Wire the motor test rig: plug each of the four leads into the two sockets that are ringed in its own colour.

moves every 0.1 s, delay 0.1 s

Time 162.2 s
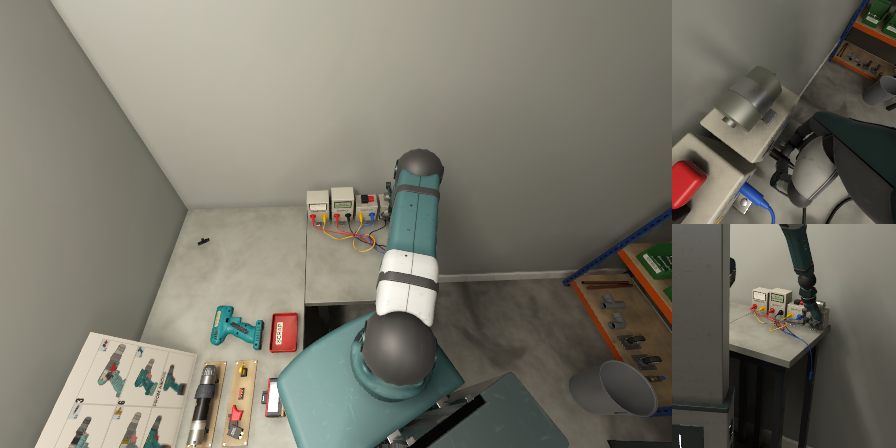C552 R548727430445579527584553513000t517536606i519556608m506545562e540598361

R499497512
hold
hold
R500499504
R501500500
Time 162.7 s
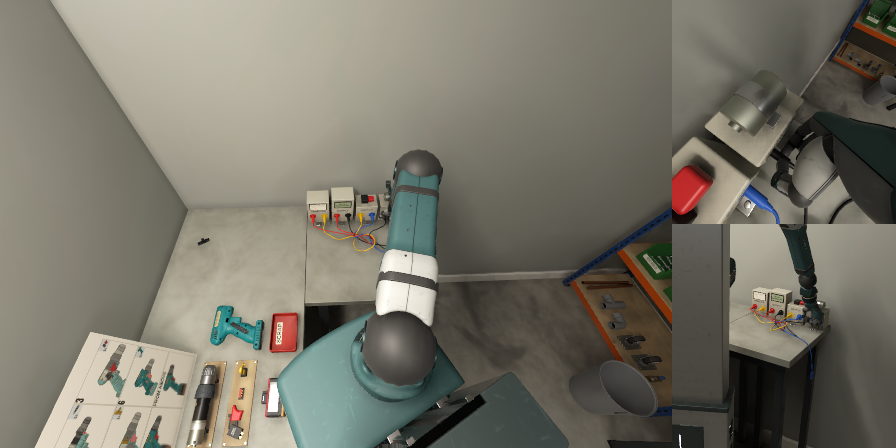C552 R548727432445579527584553513000t517536605i518556609m506545562e540599361

R501500498
R500500498
R500500498500500500500
hold
hold
Rt501511494i503488493
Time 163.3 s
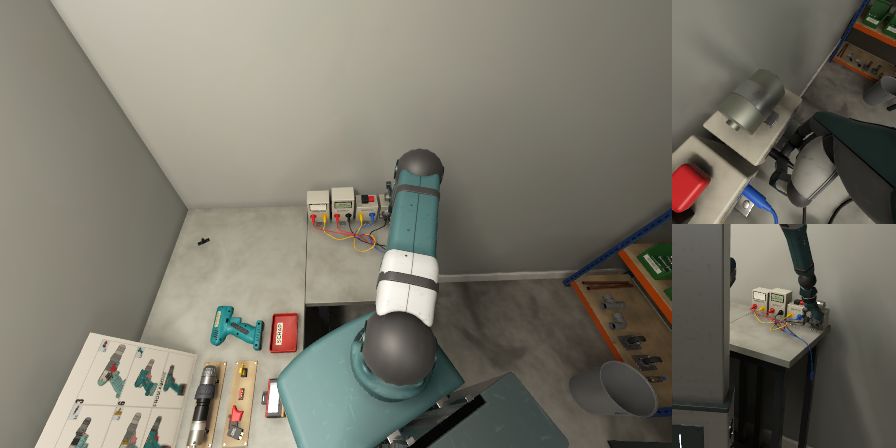C553 R548727430446579527584553513000t518536606i519555608m506545562e541598361

Rt499500500i500499500
Rt500498500i500502500
Rt500496500i500504500
Rt499493500i499509499m500499503
Rt499492500i499509499m500499506
Rt499497500i499505499
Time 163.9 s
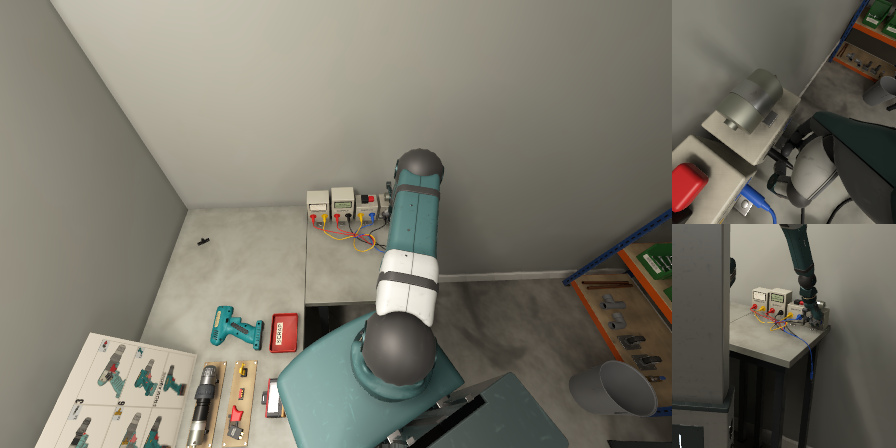C553 R548727430446579527584553513007t518531606i518560609m506545563e541598361

Rt500501500m500500506
Ri500499500m500500506
Rm500499505
R501499499t500501500
R503496498
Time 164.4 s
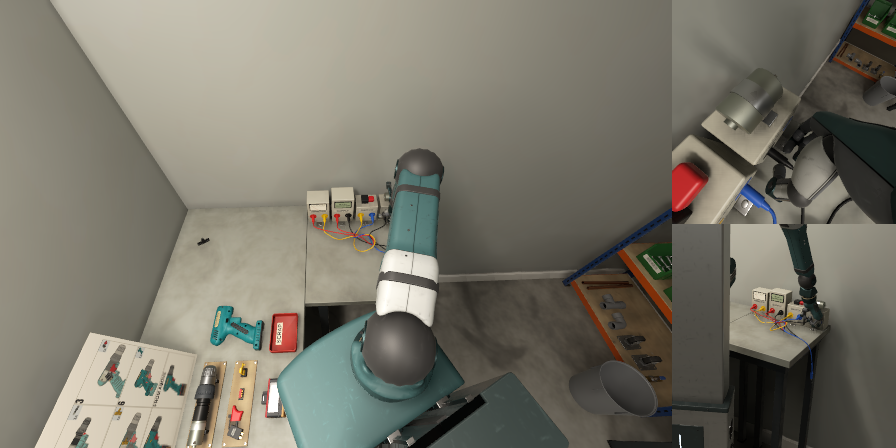C553 R548727430446579527584553513011t518529606i517565608m506544573e541598361

R505491495500501500500m500500501
R508485491500502500500
R510479487499504501500
R511476483497507502500
R509480481494511504500
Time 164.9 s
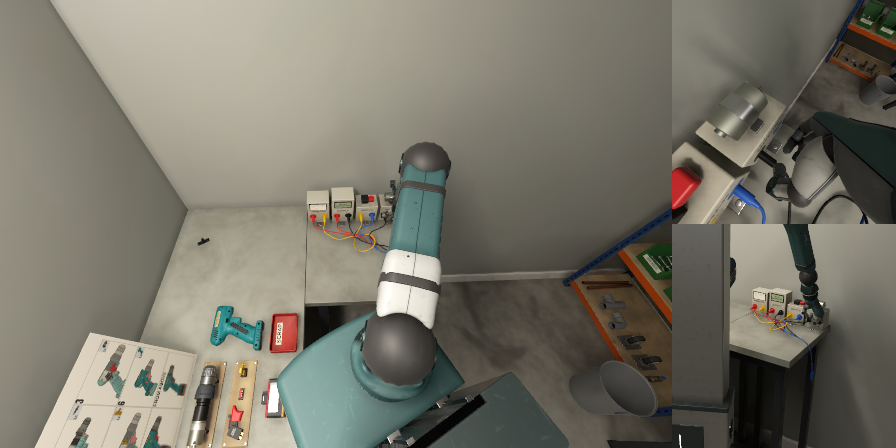C553 R551722427446579529584553511009t518529606i517565608m506543574e542592359

R504488479489517507500
R501495478485522509500
R500497478483525508500
R499498477482526507500
R499499477481527506500
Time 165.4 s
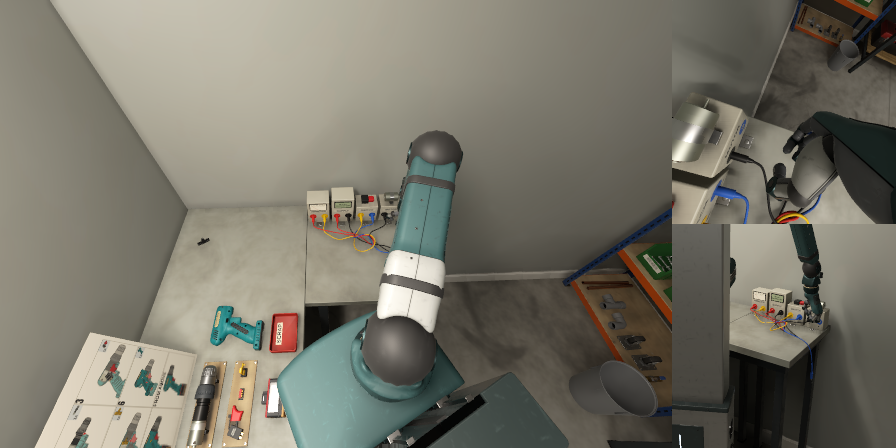C553 R553716416447579531575561474009t518529606i517565608m506543574e544584356

R499500478480526504500
R499500478480526502500
R499500478480525500500
R499500478479525499500
R499502478478524497500
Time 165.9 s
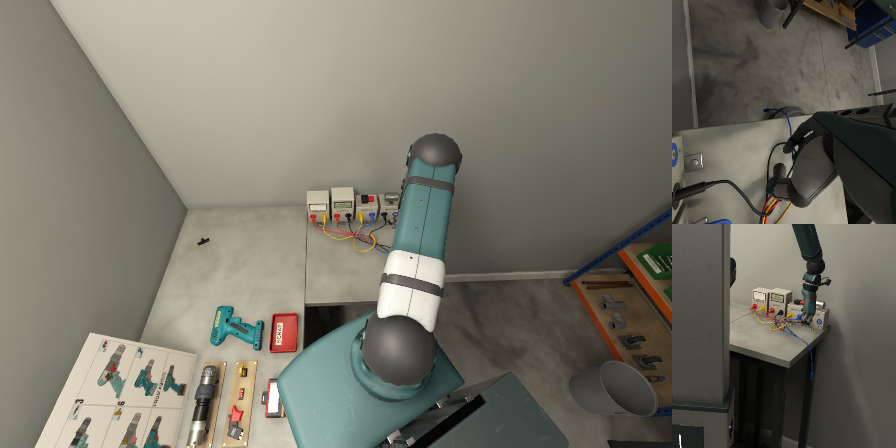C553 R553715404456586526547547426009t518529606i517565608m506543574e544587357

R499506479478524495500
R499513479478523494500
R499522479478521493500
R499526481480518493500
R499524486485513494500
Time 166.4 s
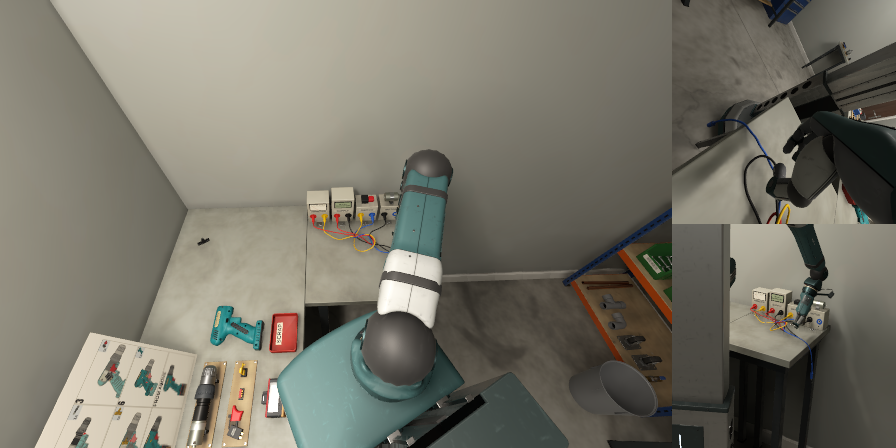C553 R554721392471595506512510401009t518529606i517565608m506543574e545600360

R499517492492507496500
R500508496497503498500
hold
hold
hold
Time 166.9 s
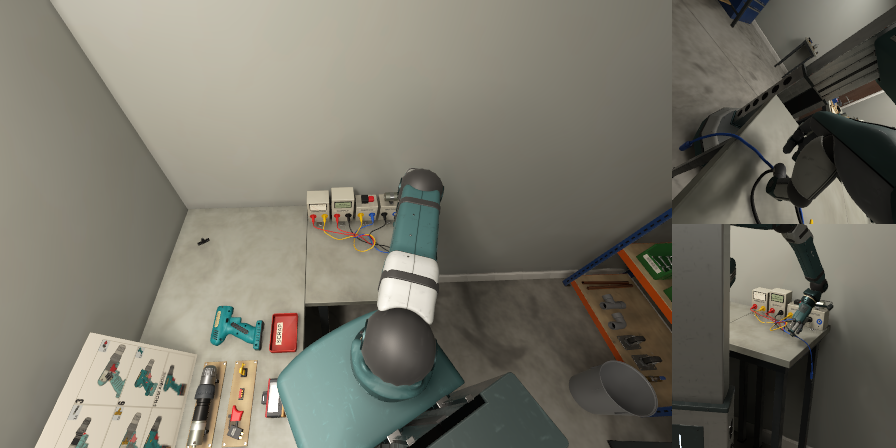C553 R554728388477597496499495400009t518529606i517565608m506543574e545612361

R505501502500501500500
R511503503500502500500
R517506503500504500500
R519509503500504500500
R515513502500503500500
R508515501500502500500
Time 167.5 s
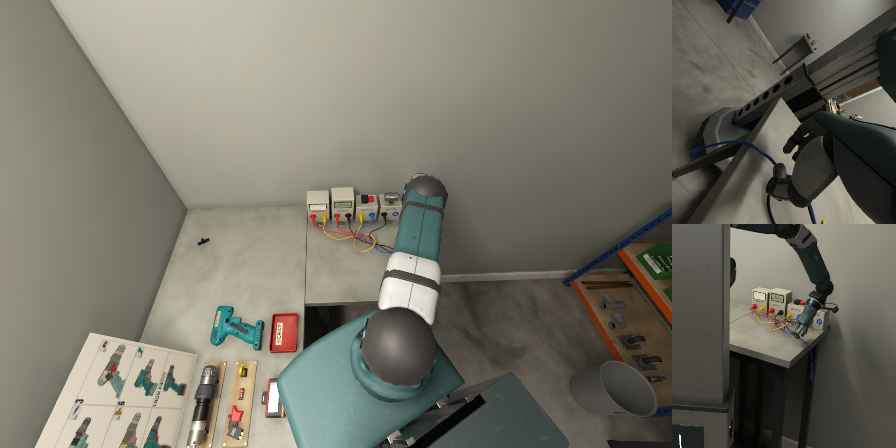C553 R560730389477597496495495400009t518529606i517565608m506543574e549617360

R503513501
R500508501
R500504500
hold
R500500500
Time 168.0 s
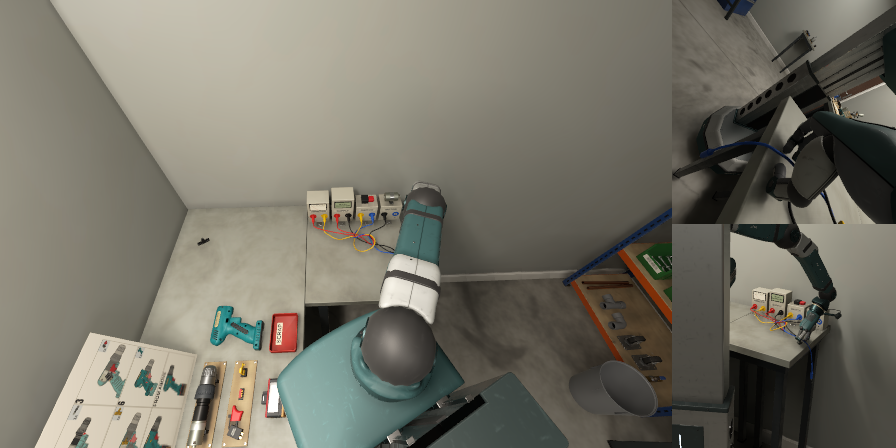C553 R562735389477597497493495400009t518529606i517565608m506543574e550625359

hold
Rt500505500i501495500
R500498500
R500497500i501495500
Ri500495500
Rt500501500i500495500
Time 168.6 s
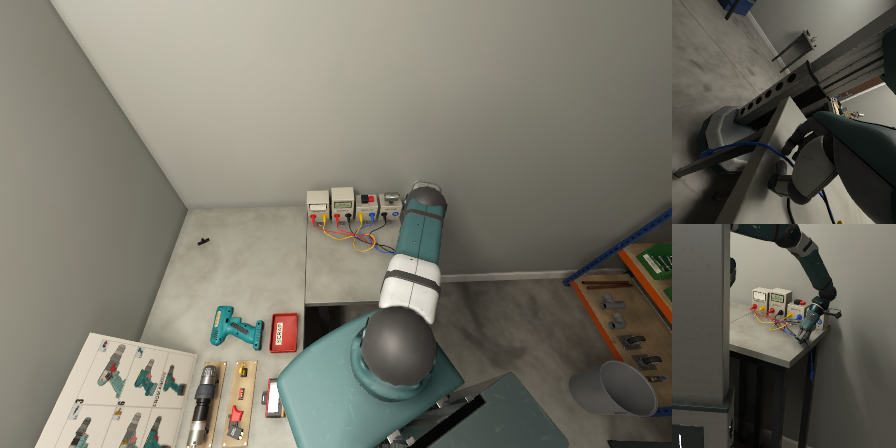C553 R562735390477597497493495400002t518534606i519560608m506543574e550624359

Rt500501500i500495500
Rt500503500i501495500
Rt500503500i501495500
R500499500t500503500i501495499
Rt500503500i501495499
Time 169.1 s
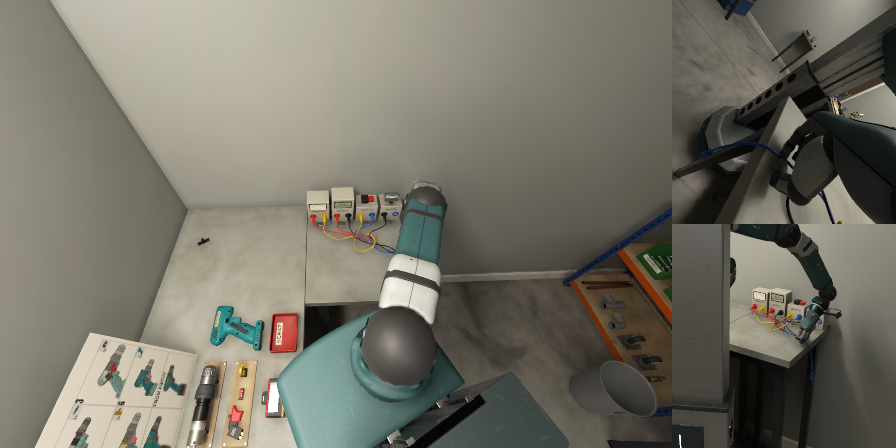C553 R562735389477597497493495400000t518536607i519553609m506543574e550624359

Rt500505499i501495498
Rt500501498i500498498
Rt500505497i500495496m500500498
Rt500508496i501492495m500500497
Rt501509496i502492495m500500497
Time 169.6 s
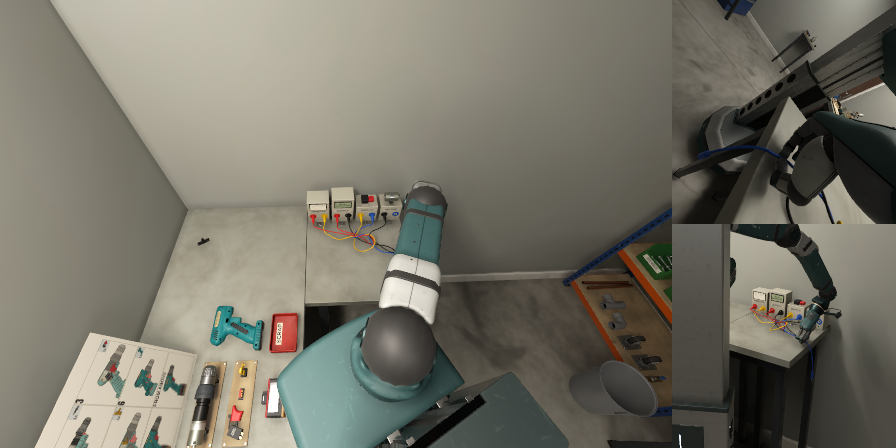C553 R562735389477597497493495400000t518537607i519552608m507543573e550624359

Rm500500497
Rm500500497
Rm500500497
Rm500500497
Rm500500497
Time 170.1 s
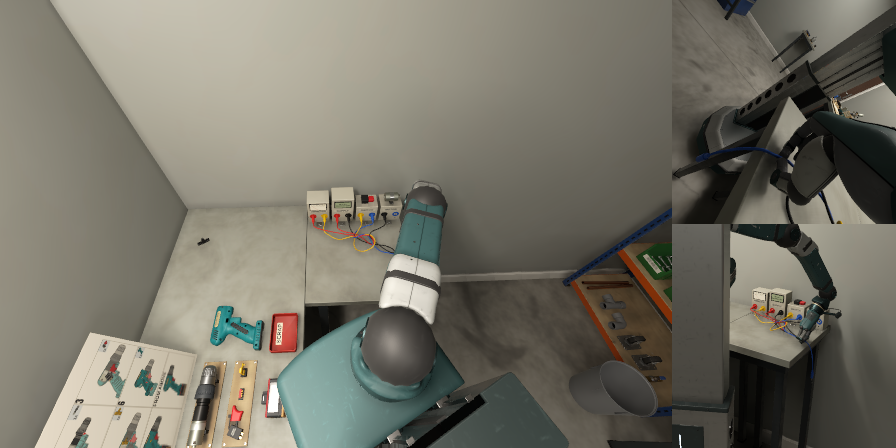C553 R562735389477597497493495400000t518537607i519551608m507543568e550624359

Rm500500497
Rm500500497
Rm500500497
R499498499m500501498
R497494497
R493490493500499500500m500501499
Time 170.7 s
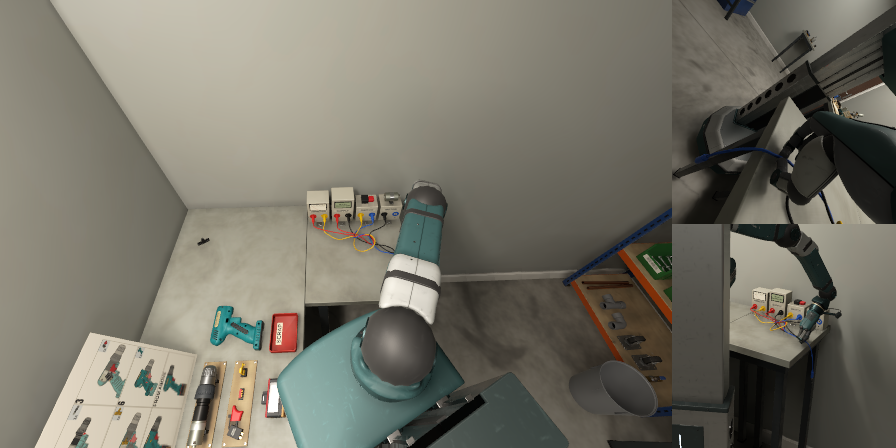C553 R562734389477597497493495400000t518537607i519551608m507544563e550623359

R489486488500498500500t500508496
R484486484500497500500
R481487483500497500500
R478490483500496500500
R477493485500495500500
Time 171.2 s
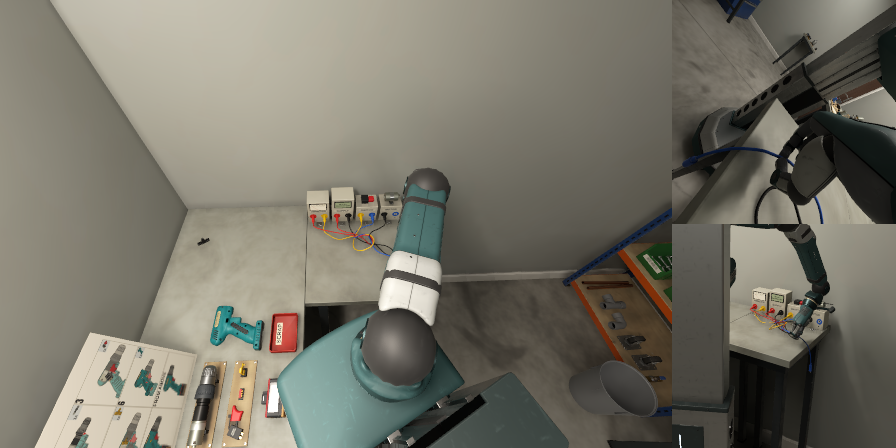C553 R556728383477597496497496400000t518537607i519551608m507545563e547609360

R475495486500494500500
R474496487499494500500
R473497489499493500500
R473499490500492500500
R472500492500492501500
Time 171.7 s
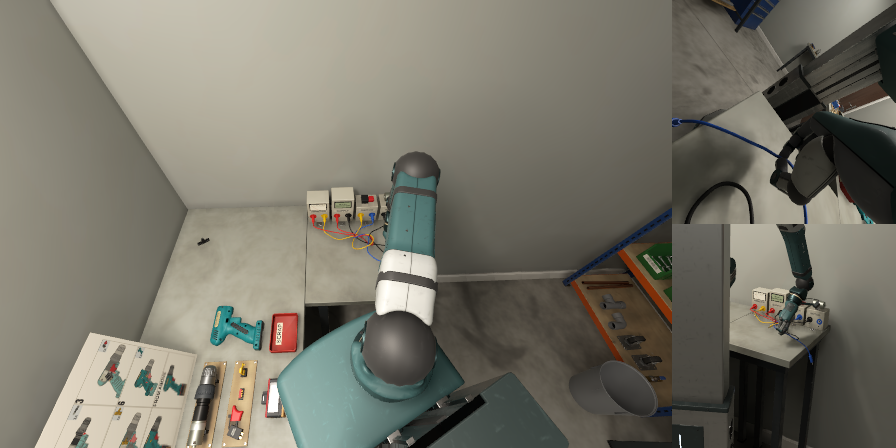C553 R542726376478597494507495400000t518537607i519551608m507545563e539600362

R472501494499492501500
R472503496500492500500
R472504496500492500500
R472504497500491500500
R472505497500491501500
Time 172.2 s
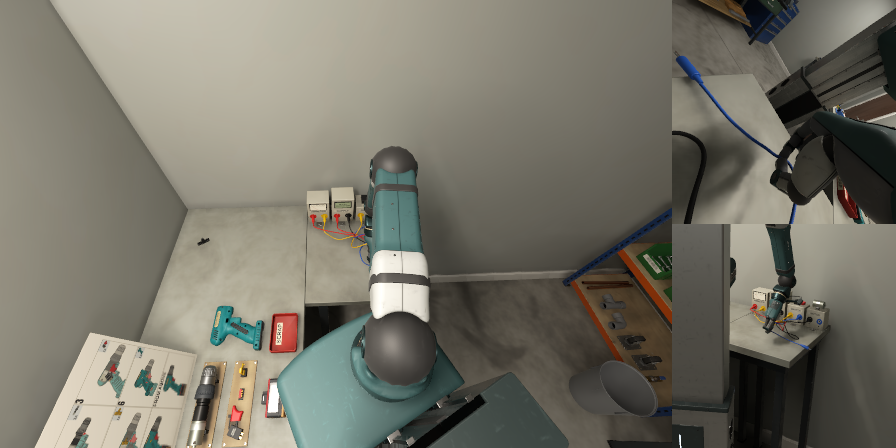C553 R528727373479597491521495402000t518537607i519551608m507545563e526598363

R472507498500491501500
R473508499500492500500
R473509501500492500500
R474509501500492501500
R477508501500493501500
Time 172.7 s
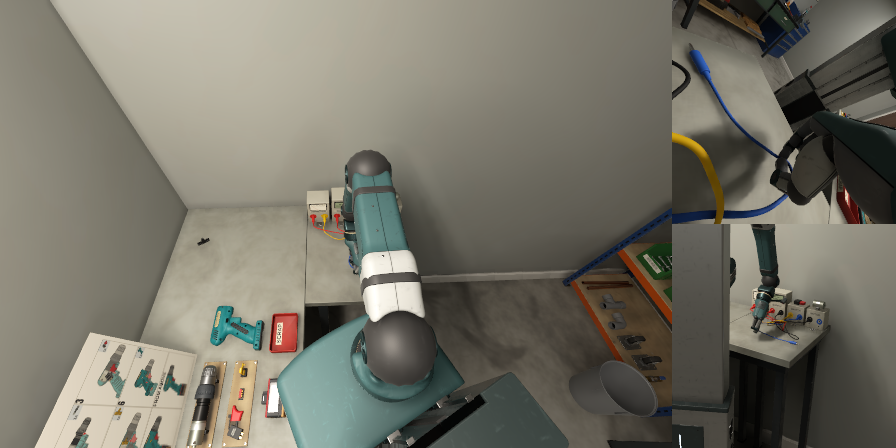C553 R513730372481597488536495407000t518537607i519551608m507545563e513602363

R484506501500495500500
R491503500
R496501500501499501500
hold
hold
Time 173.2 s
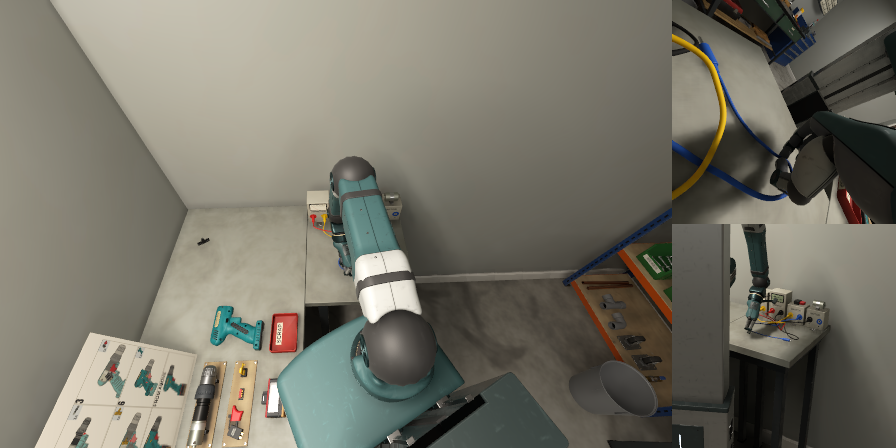C553 R505733372482597486544495410000t518537607i519551608m507545563e507605362

R500500500500500500500
R498500498
R495502494500498500500
R492503490500497500500
R489504486500496500500
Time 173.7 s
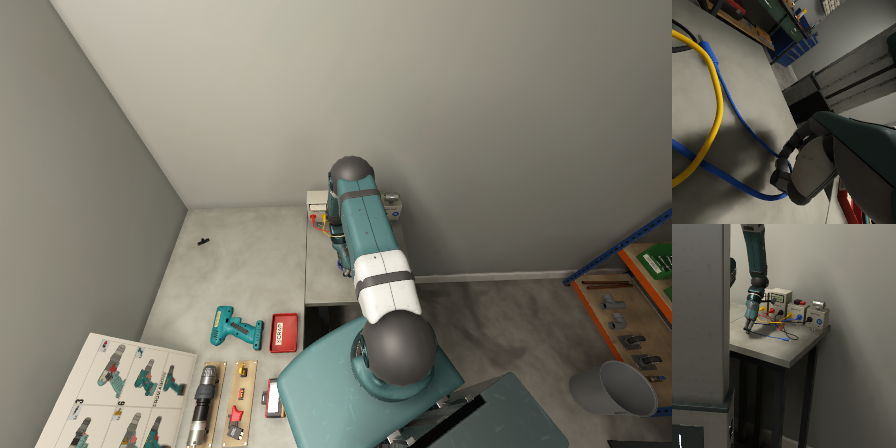C553 R504734371481597486545496411000t518537607i519551608m507545563e506604362

R488505485500496500500
R490505487500496500500
R493504491500497500500
hold
hold
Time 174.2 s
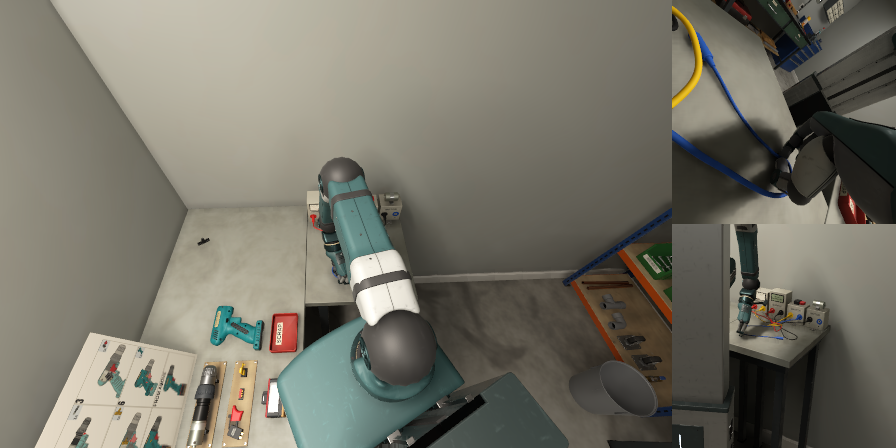C553 R500736365483597485551496414000t518537607i519551608m507545563e500604361

hold
Rt500506496i501494496m500500501
Rt500501498i500502498m500501503
Rt499494500i499510500m500499508
Rt499491501i498513500m499499509
Rt499491502i498512500
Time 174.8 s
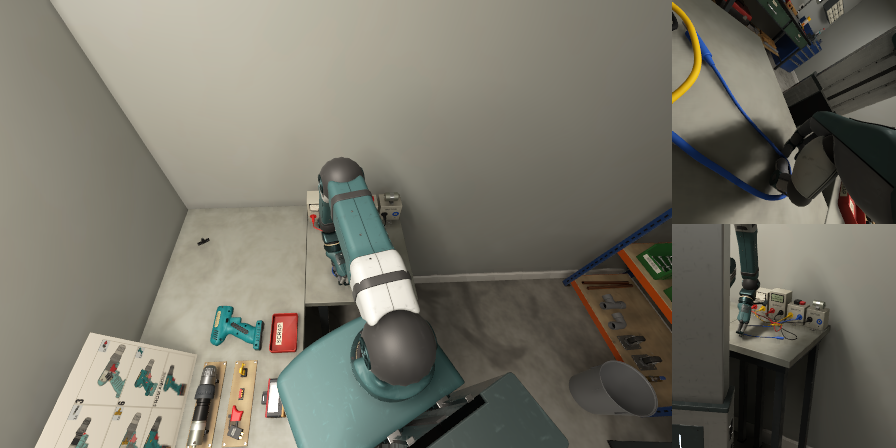C553 R500736365482597485551496414001t518535606i519557607m507544568e500604361

Rt499493500i499506500m500499504
Ri500501500m500500502
hold
Rm500500501
Rt500501500
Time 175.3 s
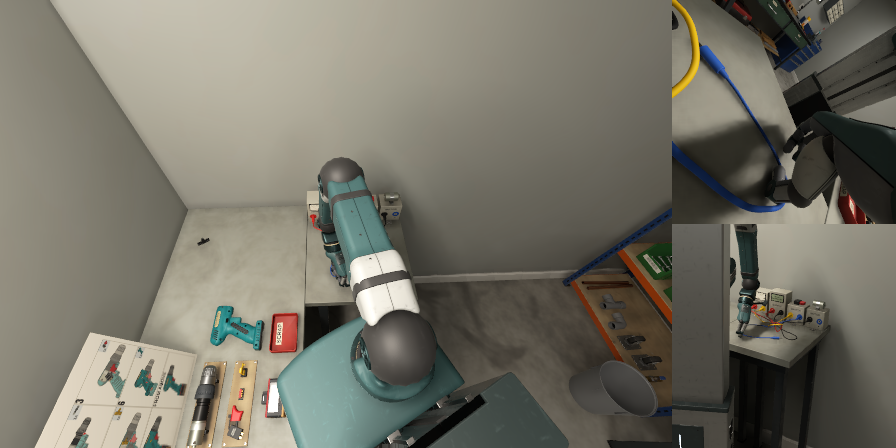C553 R500736365483597485551496414012t517527606i518565607m506543574e500604361

hold
Rt500502500
R500498501
R499496502
R499491503t500501500
R500486503t500501500
R505481505499501500500t500501500
R512478507499503501500t500501500
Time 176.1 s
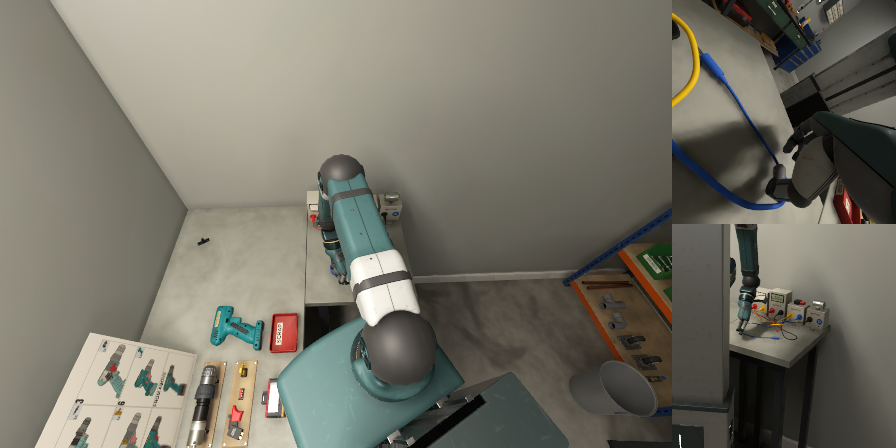C553 R500732366482597485551496414011t517528606i518565607m506543574e500601361

R521480509499505502500
R531484511499507502500
R538490514498509503500
R541495515498509503500
R541500515498509504500
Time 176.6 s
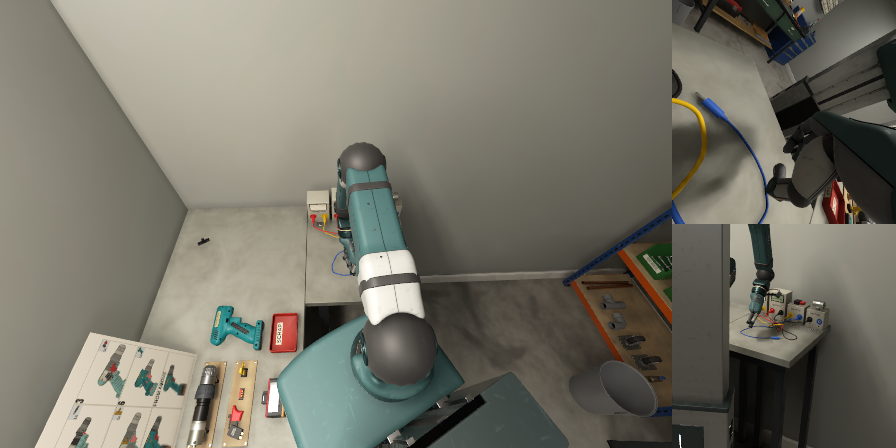C553 R512723371477596485542496409010t517529606i518565607m506543574e513595362

R540502515499508504500
R534502513499507503500
R524502510499505502500
R513502506500503501500
hold
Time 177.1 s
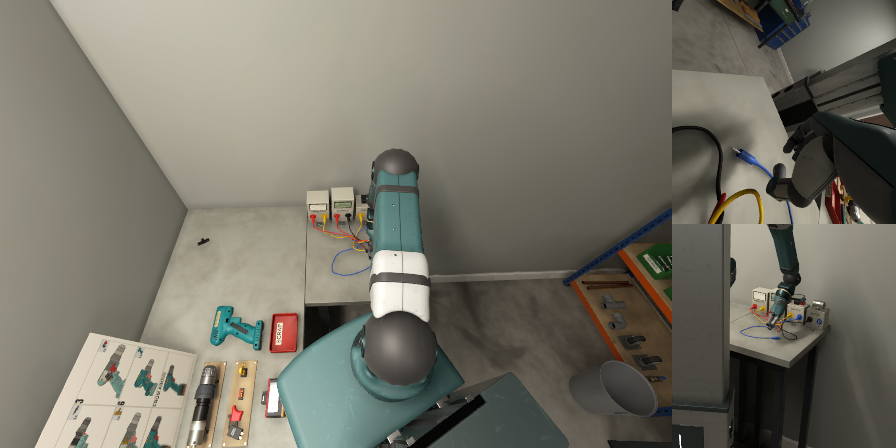C553 R530724378469594486529495405010t517529606i518565607m506543574e529600363

R500500501
hold
hold
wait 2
R499500499
hold
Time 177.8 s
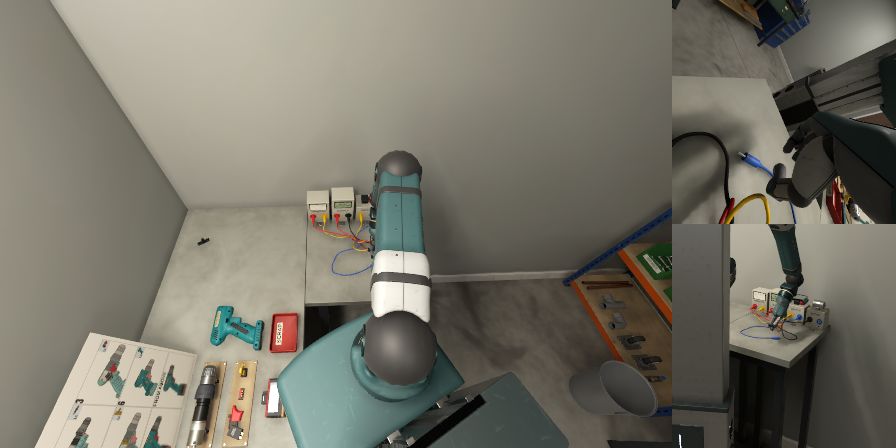C553 R532724379469594487529496404010t517529606i518565607m506543574e531601363

hold
hold
R502506503
R504512506500501500500
R504519506
R503523504
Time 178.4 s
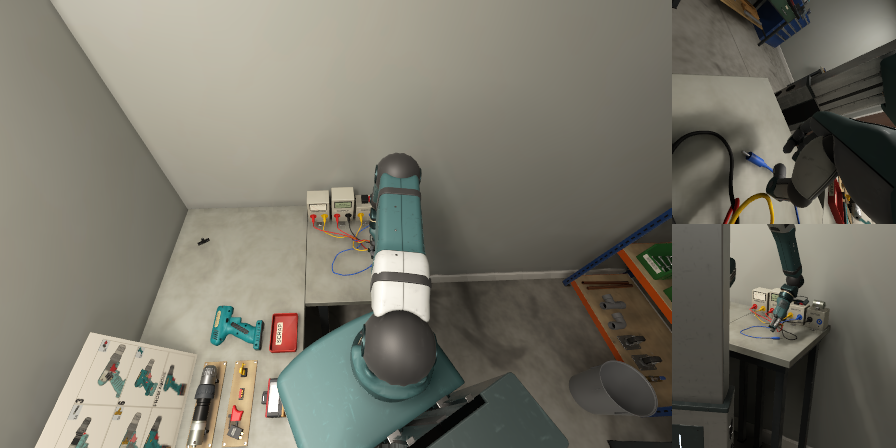C553 R532726380469594487528496404010t517529606i518565607m506543574e531604363

R501521502
R500516501
R500511501
R500508500
Rt500499500
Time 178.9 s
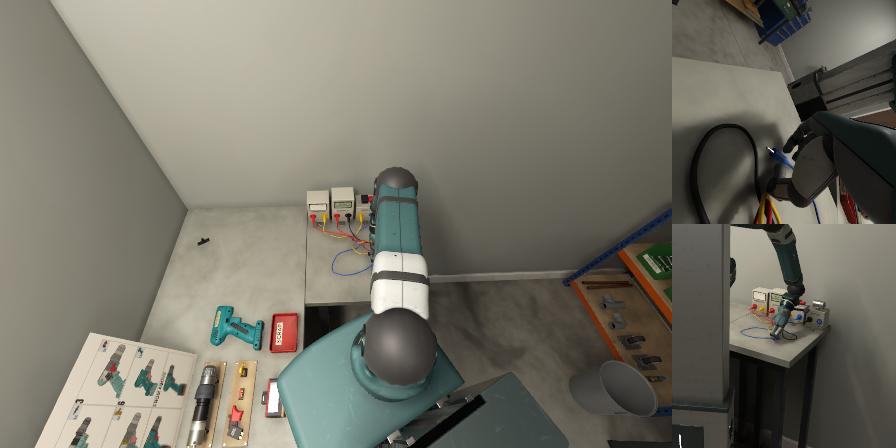C553 R533735381469594487528496404010t517529606i518565607m506543574e532614364

hold
hold
Rt500504501i500495501
hold
Ri501495500
Rt501502500i501495500
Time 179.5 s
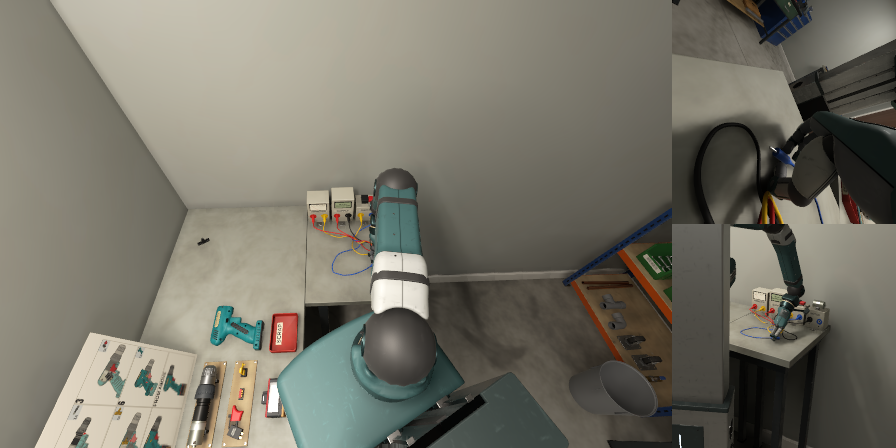C553 R533736381469594487528496404006t517532606i518562608m506543574e532614364

Rt501502500i501495500
Rt501498500i500498500
Rt501500499i500498499m500500499
Rt500503498i500496498m500500497
Rt501505498i501495498
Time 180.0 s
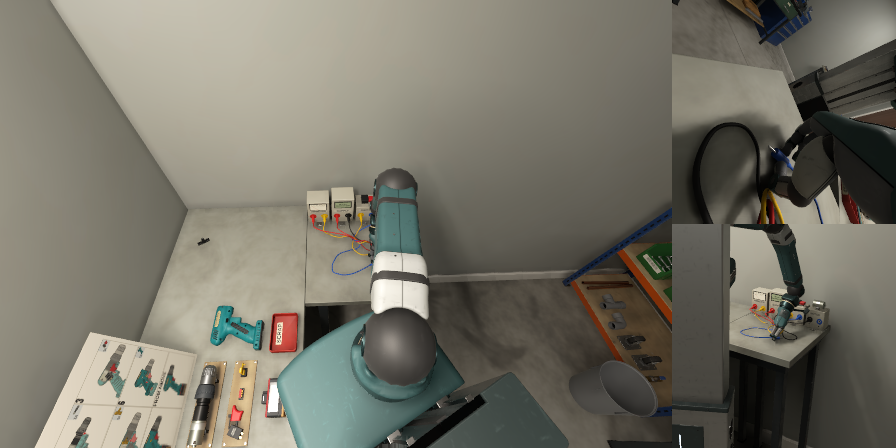C553 R533736381469594487528496404003t518533606i519558607m506543574e531614364

Rm500500497
R501499500m500500497
R501497500t500504499m500500497
R501492500502499501500t500503499m500500497
R500487499506496503500t500502500i500497499m500500497
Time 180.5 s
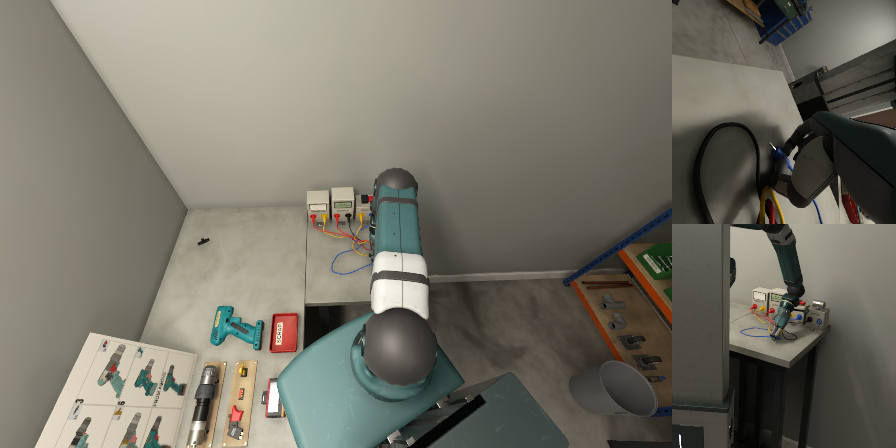C553 R533736381469594487528496404001t518535605i519557608m506543569e532614364

R501485498512492506500t500501500
R502487496518487509500m500501499
R502490496523482510500t500502499i501496498
R502492496525480509500
R502494496525478507500t500503499
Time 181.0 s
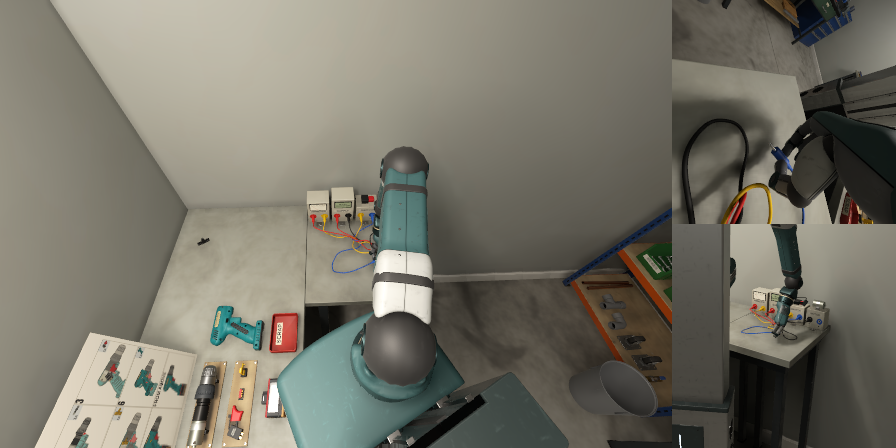C553 R533730381459591504543523413001t518534606i518557608m506544566e533596361

R502497496525478505500
R502499497525477502500t500504499i501495498m500500499
R502500497524477500500m500500498
R502500497524476498500t500505498i501494497m500501497
R503501497524476495500
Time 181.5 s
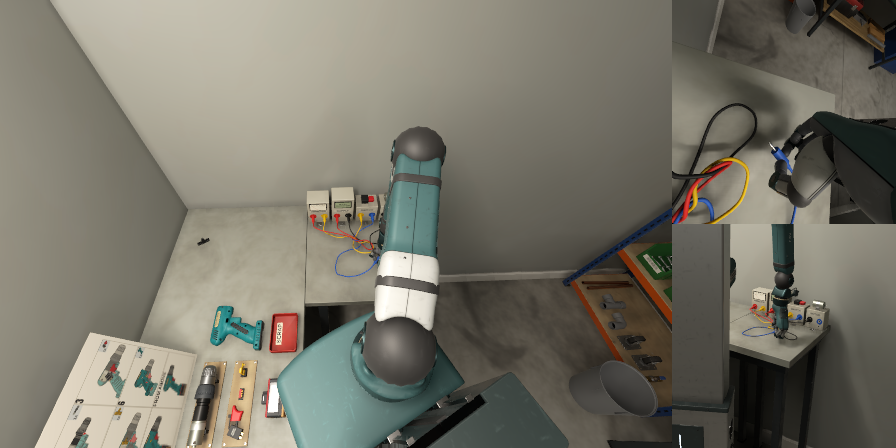C553 R534728379446582522568557454001t518534606i519557608m506544565e536583357

R503501497523476493500
R503501497522476491500
R503501497522477488500
R503501497522478486500
R503502498521478484500
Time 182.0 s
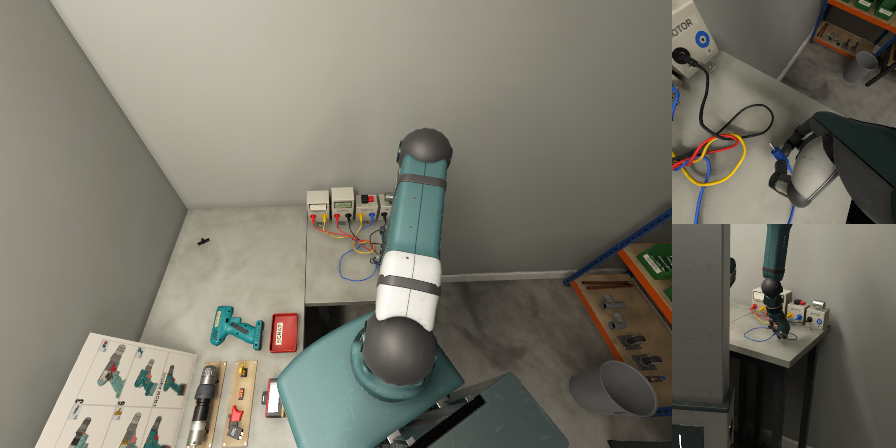C553 R535728378446578530584554510001t518535606i519556608m506545563e540585357

R502503498520479482500
R502505498519480481500
R502507498519482480500
R501509498516485481500
R501511498512489485500
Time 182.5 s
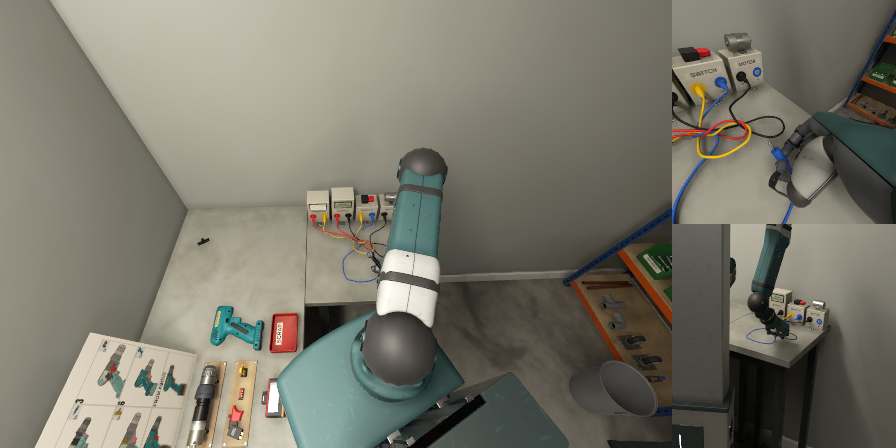C553 R537730377459582540582515555001t518535606i519556608m506545563e542600361

R500513499508494491500
R500513500
R500510500t500504499i500496498
R500506501t500502499i500498498
R500503500i500498499m500499502
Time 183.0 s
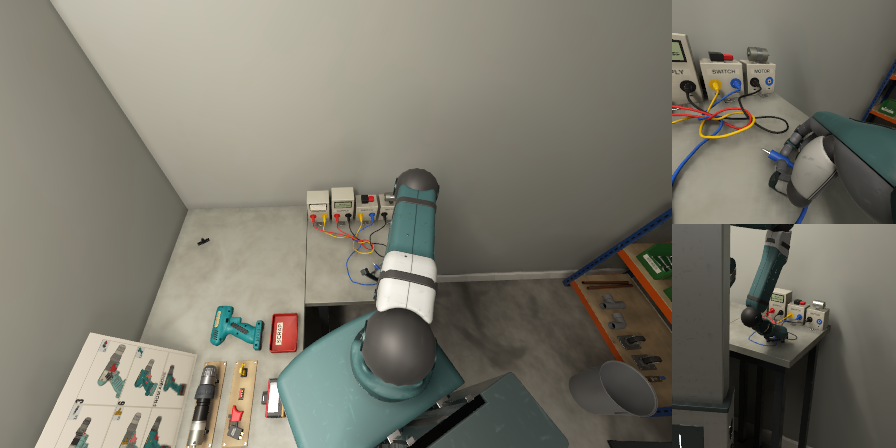C553 R538736377466582546577496564001t518535606i519556608m506545563e543613362

hold
R500502500t499503499i500497499
Rt499504498
Ri501496498m500501499
Rt500510496i502490495m500501500
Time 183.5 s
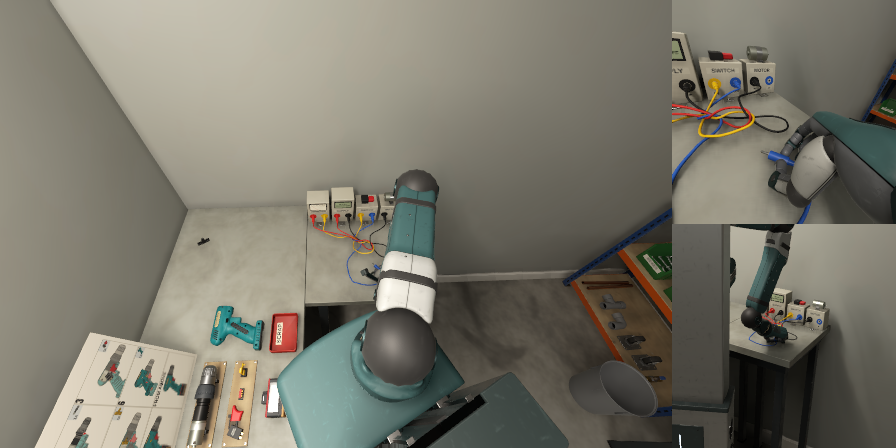C553 R538736377466582546577496564001t519535606i519556608m506544565e543613362

Rt501517491i503484490m500500501
R500500500t502522487i504480486m500499500
R500497500t502522486i504480485m500500499
R500491501t502522486i504479485
R501482503499501501500t502521487i504480486m500501498
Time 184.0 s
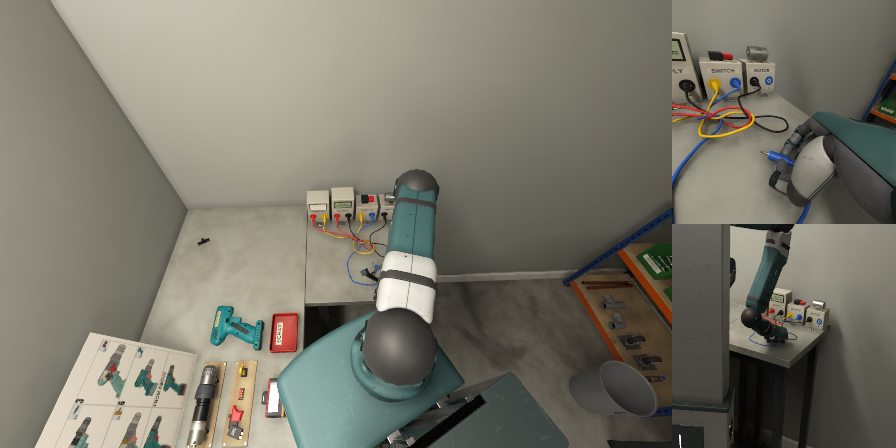C553 R538736377466582546577496564000t518536606i519556608m506544565e543613362

R504472509498503503500t502517490i503483489m500501498
R508463517497505506500t501513493i502487492m500501497
R513462526495509509500t501510494i502489493m500500499
R518467534492512513500
R522478541490516516500
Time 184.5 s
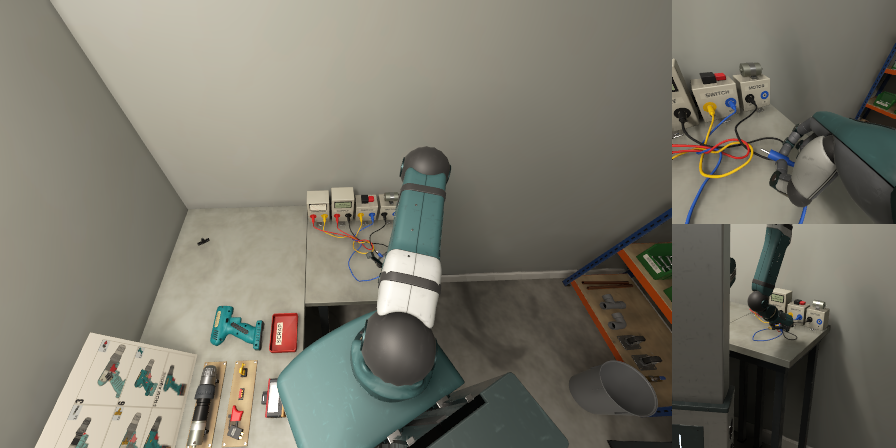C553 R541722383463581545581505558000t518535606i521556609m506546561e544593359

R525488546488518517500t502513493i500487492m500500501
R527496548487519517500t502516491i500486490
R527501548487520516500t503518489i502484489
R525507545488519515500t503520487i504482487
R523514539489517512500t503521486i505480486
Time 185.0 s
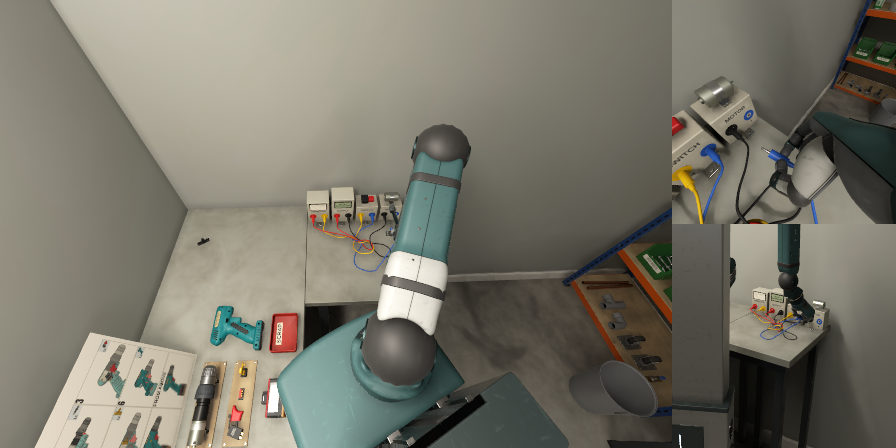C553 R552716406453577543588539526000t518535606i519556608m506546562e545580354

R518519530492513508500t503522485i505480485
R511523518495507505500
R505521508
R502516503
R501509501500500500500t502519488i504482487
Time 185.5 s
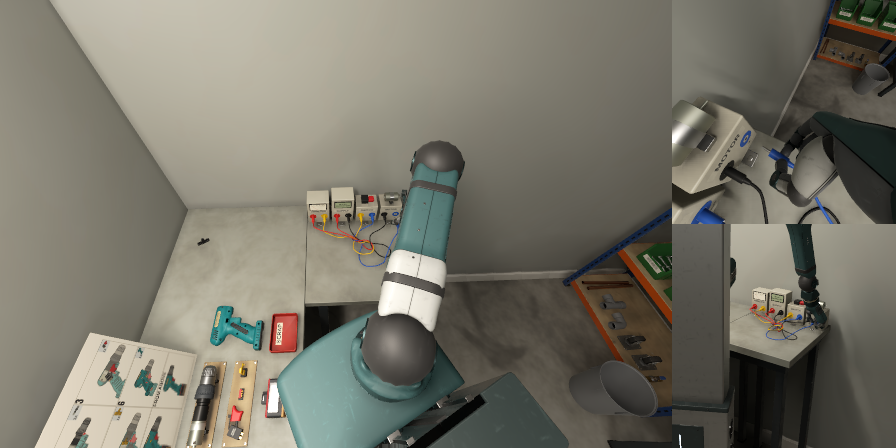C553 R559725420451576542585553504000t518536606i519556608m506546562e547592357

Rt502515491i503486490m500500499
R500501499t501511494i502489493
Rt501510495i502490494
Rt501511494
hold
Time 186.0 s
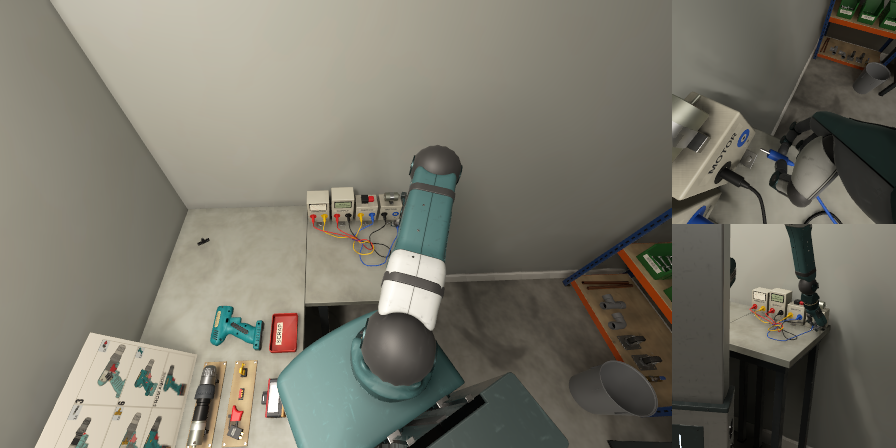C553 R559727420451576542585553504000t517535607i523555608m506546562e548594358

hold
R501500500
hold
hold
hold
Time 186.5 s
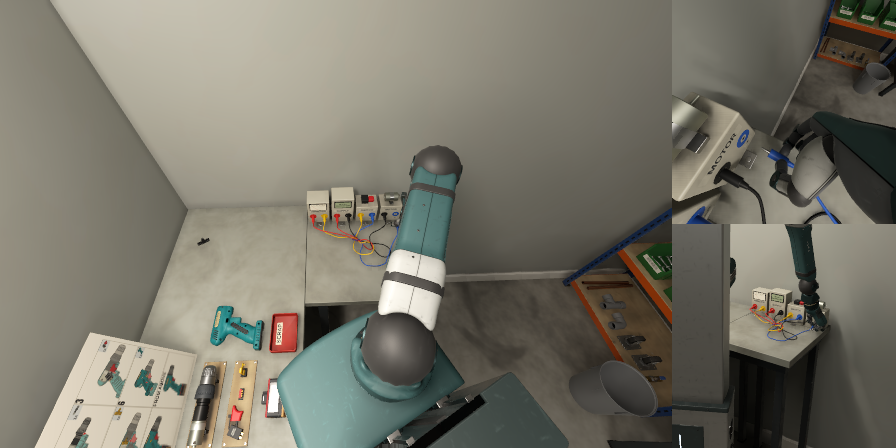C553 R560728420451576542585553504000t518535606i520556608m506546562e548594358

R501499504496499501500
R501499508492497502500
R502499512489496502500
R501500512488495503500
R501499512488496503500
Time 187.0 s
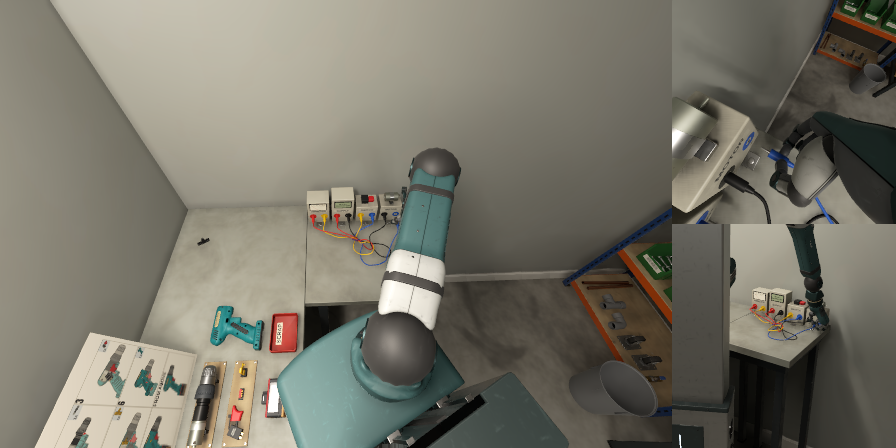C553 R560727423448579531584555501000t518535606i520556608m506546562e548596358

R501498509490496502500
R501499505t503512493i501489493m500500501
R500500502498499500500t503511494i501490494
R500500500
R500499500500500500500
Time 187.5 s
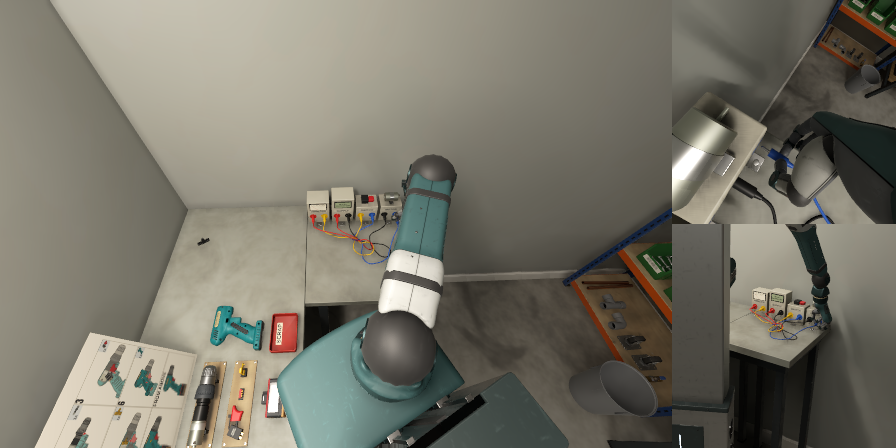C553 R560727426444581519582557498000t519535606i521556608m506546562e548601359

Ri499489493
hold
R500500500
R500502502
R500503503
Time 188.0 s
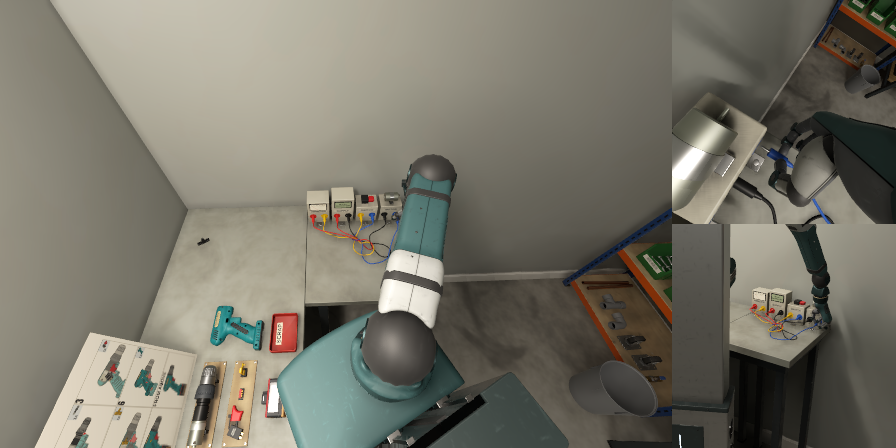C553 R560727426444581519582557498000t519535606i522556609m506546562e548601359

R499502503
R499501502
R500500502
R500500503
R500499503
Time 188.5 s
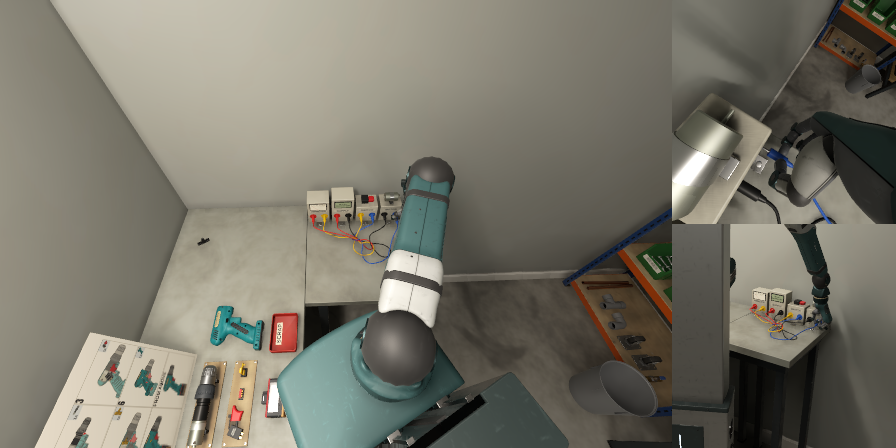C553 R560728427444581519582557498000t519535606i522556609m506546562e548603360

R500498504
R500498504t503512493
R500498505t503514492i500487492
R499498506500499500500t503517490i500485490
R499499506t504519488i502483488
